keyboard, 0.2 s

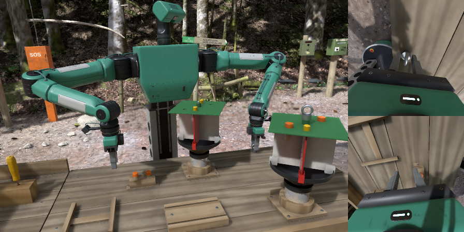R -253 436 832, 0 100 0, -17 0 99, 41. L 414 557 1180, 0 100 0, 6 0 -100, 32. Base. Camera 1368, -1 29 96, 100 4 0

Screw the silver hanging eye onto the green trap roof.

L> d1 x32
